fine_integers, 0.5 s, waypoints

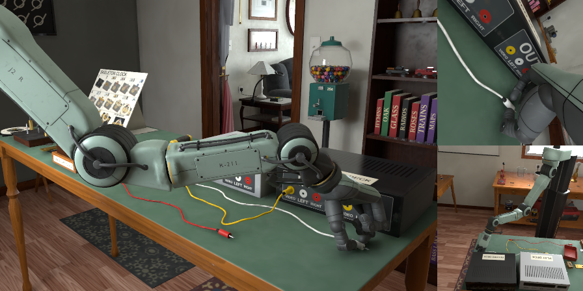R 821 32 2, 25 -27 -93, 78 62 3, 9, tips 22 36 129, 23 76 131, 8 52 89, -13 48 79. Base. Camera 567 -685 405, -4 97 -26, 100 4 -1
82141,3164,235,12160,25069,-1880,868,2184,3644,12862,2343,7627,13066,810,5218,8929,-1335,4843,7935,0,0,0

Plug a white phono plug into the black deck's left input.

82103,3182,52,12137,25068,-1881,230,2184,4044,12862,2345,7122,13053,806,5281,8893,-1341,4892,7957,0,0,2
